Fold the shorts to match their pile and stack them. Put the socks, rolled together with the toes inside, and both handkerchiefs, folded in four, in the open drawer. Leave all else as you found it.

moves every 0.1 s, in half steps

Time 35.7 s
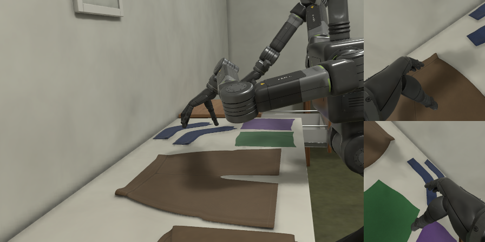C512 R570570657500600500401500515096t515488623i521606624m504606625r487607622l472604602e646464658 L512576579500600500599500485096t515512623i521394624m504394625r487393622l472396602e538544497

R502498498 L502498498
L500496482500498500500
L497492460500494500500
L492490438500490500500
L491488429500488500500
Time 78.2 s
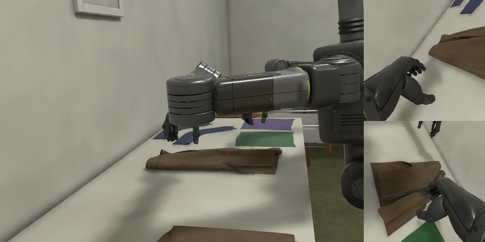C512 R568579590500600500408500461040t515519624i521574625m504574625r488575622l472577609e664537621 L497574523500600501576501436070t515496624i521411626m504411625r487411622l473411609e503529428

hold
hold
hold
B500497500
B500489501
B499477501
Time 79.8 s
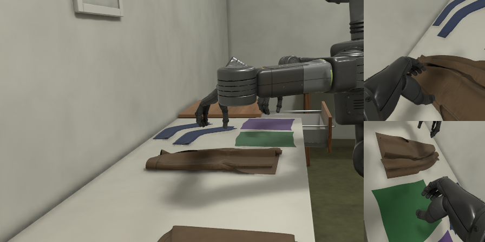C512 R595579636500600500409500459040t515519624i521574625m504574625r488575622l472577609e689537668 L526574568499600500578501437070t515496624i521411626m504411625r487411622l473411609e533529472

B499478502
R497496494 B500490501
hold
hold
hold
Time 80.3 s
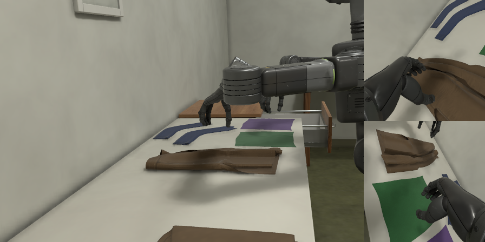C512 R596579640500600500409500458040t515519624i521574625m504574625r488575622l472577609e691538674 L528574571500600501578501438070t515496624i521411626m504411625r487411622l473411609e536529476

R502500504500502500500
hold
R502498500
hold
hold
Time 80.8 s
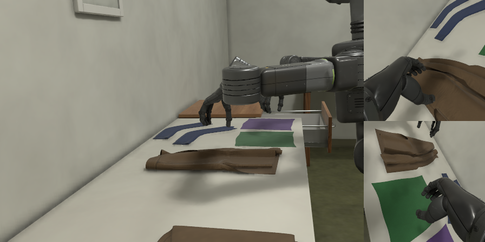C512 R597579641500600500409500459040t515519624i521574625m504574625r488575622l472577609e692537673 L528574572500600500578501437070t515496624i521411626m504411625r487411622l473411609e536529477

hold
hold
Li500499500
Lt500503500i498496500m500512497r500505499l499498500
Lt500509500i496490500m500530484r500524492l501514502
Lt500514500i495486499m501540466r502545471l505539492
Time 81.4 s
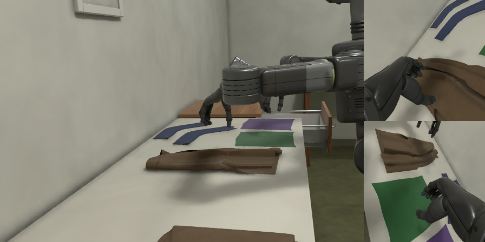C512 R597579640500600500409500459040t515519624i521574625m504574625r488575622l472577609e692537673 L528574572500600500578501437069t515502624i518403626m504432616r487426617l474418611e536529477

Lt500513499i496488498m502532456r503543455l507551466
Lm502516465r502524455l504534451
Lm501505482r501507475l501510461
Lm500501494l499498481
Lr500500498l500499496
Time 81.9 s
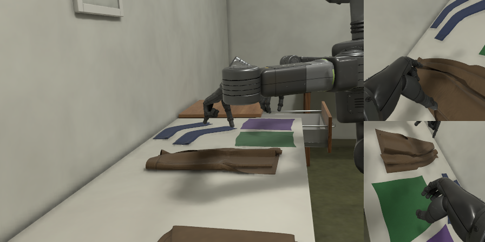C512 R597579640500600500409500459040t515519624i521574625m504574625r488575622l472577609e692537673 L528574572500600500578501437072t515512623i515394624m506456575r490461570l478461561e536529477

Rt500499500i500501500 Lm500500499r500499496l501500497
Rt500493501i499508501m500491495r500496498l500499500
Rt500483501i497519501m501475480r501478487l502486497
Rt500474500i495524500m502472464r502466467l506468483
Rt500476498i495521498m502480459r502471452l507463461
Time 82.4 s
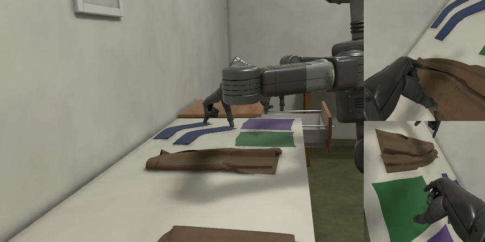C512 R597579640500600500409500459058t515499625i517596626m505547598r489546600l477553600e692537673 L528574572500600500578501437072t515512623i515394624m506456574r490460566l479461559e536529477

Rt500484497i497514497m501492473r502487459l504477459
Rm501498485l501493469
Rt500497499m500499494l500500488
Rm500500496r500500498
Rr500500499l501500498
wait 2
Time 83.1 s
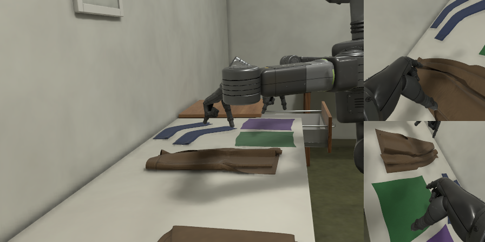C512 R597579640500600500409500459072t515488623i515606624m506543575r491540567l479538561e692537673 L528574572500600500578501437072t515512623i515394624m506456574r490460566l479461559e536529477

Rl500500499
hold
hold
Rl500501499
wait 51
R490498465504506500500t500507502i500498501 L486498500504492500500t500494502i499502501
R477500430508512501500t500513502i500493502 L472500503508482497500t500488502i499507502
R466500407512518502500t500516501i500489501 L462504505510476497500t500485501i500511502
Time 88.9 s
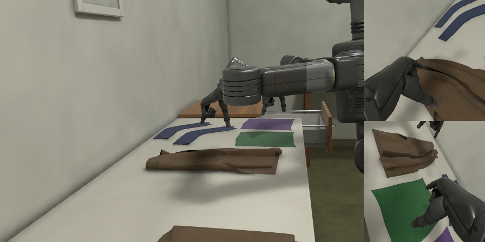C512 R594579632500600504407501464061t515496625i515601625m506543575r491540567l479539560e686541674 L524574572501600504583502444062t515504625i515398625m506456574r490460566l479461559e536529477

R464502402514520502500t500512500i500488501 L457506507510472497500i500513501
R463502398516522502500t500510500i500488500 L453508510512470497500t500492499i500512500
R463504398517524504500t500511500i500488500 L453510512512468497500t500490500i500510500
R461508398517526504500t500514500i500488500 L453516512514466496500t500486500i500511500
R463510400517526504500t500512500i500489500 L453520514514464496500t500487500i500511500
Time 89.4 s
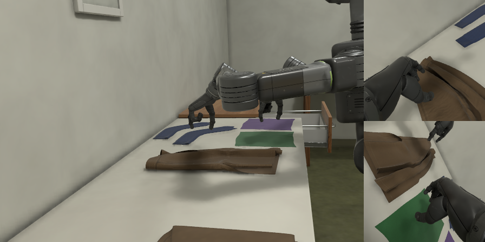C512 R584581606500598518401503485032t515515625i515581626m506543575r491540567l479539560e648558669 L512578576502599515596503471034t515486625i515417626m506456574r490460566l479461559e535533481

R466512403519526504500t500509500i500489500e335516418 L454524516514464496500t500490500i500510500e495516529
R469514409519526504500t500506499i500492499m500500499r500500499l500500499e347478416 L456526520514464496500t500499500i500502500e496516533
R470518421519526504500t500498500i500498500m500500499l500499500e369462417 L456530520514464496500t501488498i501513498m500500498r500500498l500500499e498520532
R473522431516526502500t500499500i500499500m501500500l500499500e387444419 L460536519514466496500t500499500i500505500m500501500r501500500l500500501
R479534440516522500500t501511498i501488498m500500499r499500499l500500499e406434425 L466540522512468499500t501494499i501509499m500501500r500500499l500501500
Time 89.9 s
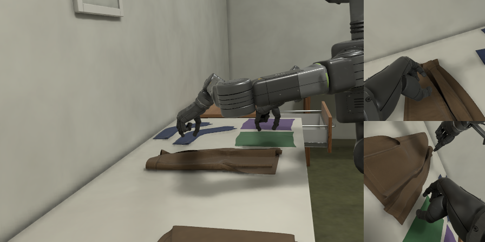C512 R575586585504594534400501509023t515520624i515574625m506543574r491540566l479538559e610553647 L500586581499596527600500502018t515476624i515430625m506457573r490460566l479461559e535539489

R482546452516520500500t500502500i500498500m500500501r499500500l500501500e424442427 L471550524512472501500t501484496i502517496m500500498r500500498l500500498
R487558463514516498500t500508499i500493499m500500499l500501500e447474432 L475558523510476501500t500502500i500498500m500499501r500500501l501500500
R490560471512514499500t500495501i499505501m500500501r500500501e465500442 L480560521508480503500r500500501l500500501
R494538485e484508466 L492536515506488503500
R499514494502502500500e495504489 L499512506
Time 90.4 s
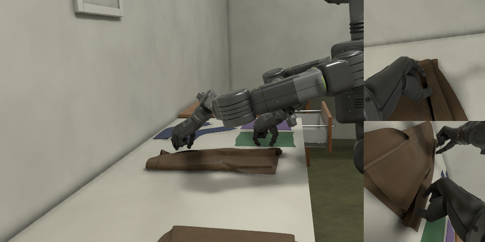C512 R572599578509590543402500520017t515524624i515570625m506543574r490540566l478539559e597547631 L494599586493594533598500519019t515477624i516429625m506456574r490460566l479461560e536547497

hold
Ri500501500
R502498502 L502498502
R505502505e503494506 L501502506500502500500
R507508509e501488508 L501506510500504500500
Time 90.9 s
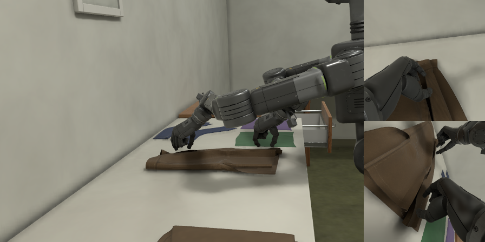C512 R573600578509590543402500520020t515522624i515572625m506543574r490540566l478539559e597546631 L494600587493594534598500519021t515478624i516428625m506456575r490460566l478461560e536547497

R505510509e499486506 L503508510500506500500
R505512507e499488504 L503510508
R504512503e500494502 L503510506500502500500
R504512501 L502512504
R502514502 L504514501
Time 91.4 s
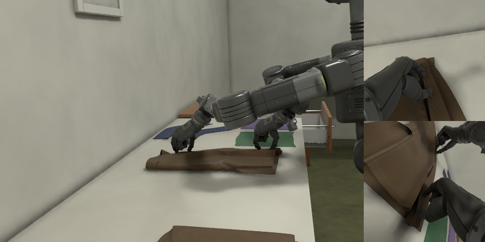C512 R573603580509590543402500520021t515522624i515572625m506543574r490540566l478539559e597544632 L494603589494594534599500516021t515478624i516428625m506456575r490460566l478461560e536549499

R502514502 L502512500
L502506500
hold
R502498500
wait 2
L502498500
R502500500 L502500500
R502502500 L502502500
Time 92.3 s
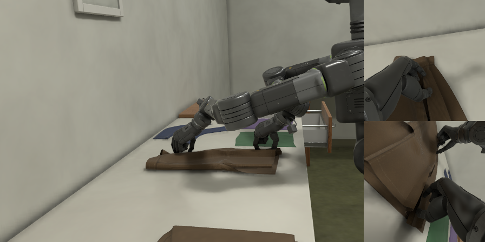C512 R573605580509590543402500520021t515522624i515572625m506543574r490540566l478539559e597546632 L494605588494594534599500516021t515478624i516428625m506456575r490460566l478461560e537550499

R502502502 L502502502
R502502502 L502502502
R504502501 L502502502
R504504500 L502504500
R502504500
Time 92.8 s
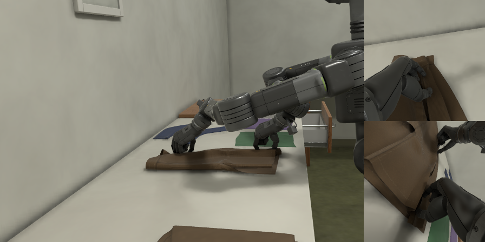C512 R573606580509590543402500520021t515522624i515572625m506543574r490540566l478539559e598546632 L494606589495594534599500516021t515478624i516428625m506456575r490460566l478461560e537551499

L502502500
R502502502 L502502500
R502504502 L504504501
L502502502
R502502500 L502502500i499500500
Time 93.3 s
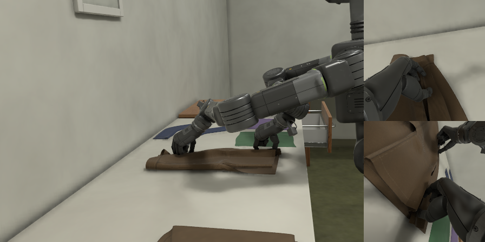C512 R573607580509590543402500520020t515522624i515572625m506543574r490540566l478539559e598547631 L494607589494594534599500516021t515478624i516428625m506456575r490460566l478461560e537551499

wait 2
R502502502 Lt499500501
hold
Rt501503500i500498500 Lt499498500i500502500
Rt501505500i500496500 Lt500495500i500504500
L502502502498500500500t500494500i500504500
Rt501505500i500495500 Li500505500
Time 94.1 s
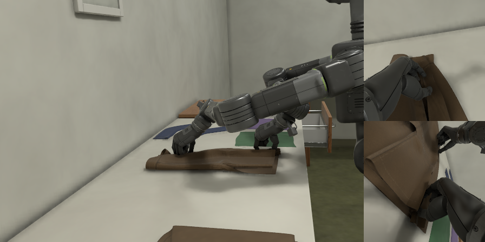C512 R573607580509590543402500520017t514525624i515570625m506543574r490540566l478539559e598547631 L494608589495594534599500516016t516475625i515431625m506456575r490460566l478461560e537551499

Rt501505500i500495500 L502502500t499495500i500505500
Rt501505500i500495500 Lt499494499i500505500
Rt501506500i500494500 Lt499494499i500505500
Rt501506500i501493500 Lt499494499i500505500
R502502502t501506500i501493500 Lt499495500i500506500
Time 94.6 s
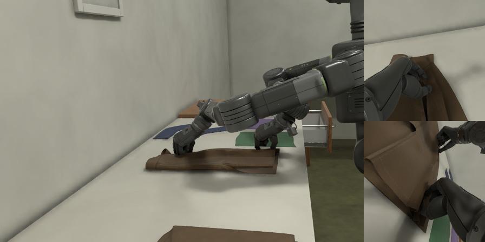C512 R573607580509590543402500520009t513530625i515565626m506543574r490540566l478539559e598547631 L494608589495594534599500516010t516471625i515437626m506456575r490460566l478461560e537551499

Rt501506499i501492499 Lt499495500i501506500
Rt501507499i501491499 Lt499494500i501507500
Ri501491499 Lt499499499i501507499
Ri501495499 Lt499499499i501508499
Rt501505500i500498499 Li501507499
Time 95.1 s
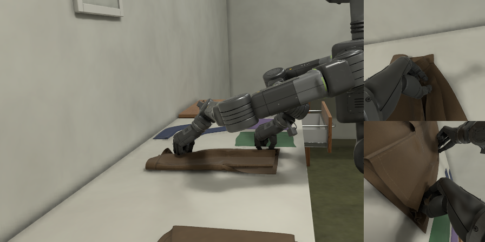C512 R573607580509590543402500520001t514535624i515560626m506543574r490540566l478539559e598547631 L494608589495594534599500516006t516472625i516445626m506456575r490460566l478461560e537551499

Li501506499
Rt501505500 Li501506499
Rt501506499 Li501506499
Rt501507499
Rt502507499 Lt500490498i501507498m500500499
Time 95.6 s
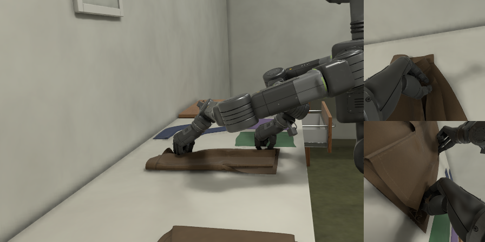C512 R573607580509590543402500520000t513541625i515562626m506543574r490540566l478539559e598547631 L494608589495594534599500516003t516472625i518452625m506456575r490460566l478461560e537551499

Lt501475492i503519491m500500497r500500498l501499498
Rt501505500 Lt503464486i506529483r500500497
Lt503463484i507531480m500500497l501500497
Rt501504500 Lt503464483m500500497r500500497l501500497
Rt503512495i503484495m500500499r500500499 Lt503463483i507532479m500500497r500500497
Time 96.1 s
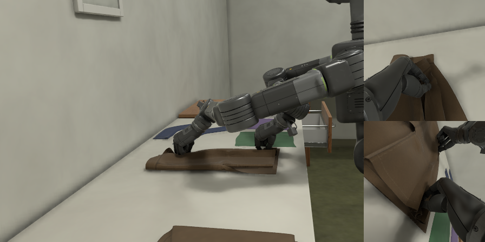C512 R573607580509590543402500520000t514544625i515562626m506543574r490540566l478539559e598547631 L494608589495594534599500516000t517467625i517453624m506456570r490460562l479461556e537551499

Rt504526488i505470488m500500497r500500497l501500497 Lm500500497r500500497l500500498
Rt506536481i508461480 Li507533479m500500497r500500497l500500498
Rt505535481m500500497r500500497 L502502500t503463482m500500497l500500498
R504502500m500500497r500500497l501500498 Lm500500497r500499497l500499498
Rm500500497l501500498 Lm500500497l500499498
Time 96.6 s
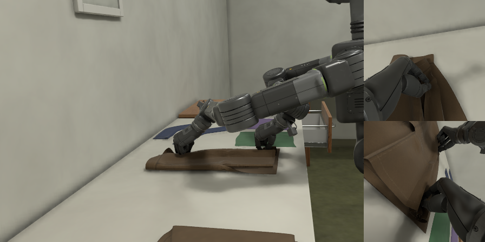C512 R573607580509590543402500520000t514545625i515560626m506544571r490540562l479539556e598547631 L494608589495594534599500516000t517466625i517453624m506456566r490460559l479460553e537551499

Rm500500497r500500497l500500498 Lm500500497l500499498
Rm500500497r500500497l500500498 Lm500499498r499499499
Rm500500497l500500498 Ll500499499
Rm500500497r500501497l500501498 L502504500r500499499
Rm500500497l500501498 Lr500499499
R502504502m500500497 L502502500
Rm500501498r500501499l500501499 Lr500499499
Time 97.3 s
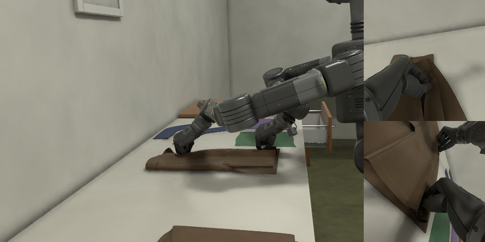C512 R573607580509590543402500520000t514545625i515560626m507544564r490540557l478541552e598547631 L494608589495594534599500516000t517466625i517453624m506455563r490458556l478458551e537551499

Rm500501498
Rr500502499l500501499
R504502501
hold
hold
Rr499501500
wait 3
R502494500498500500500 L502494498
R502484498496500500500 L500486496498500500500
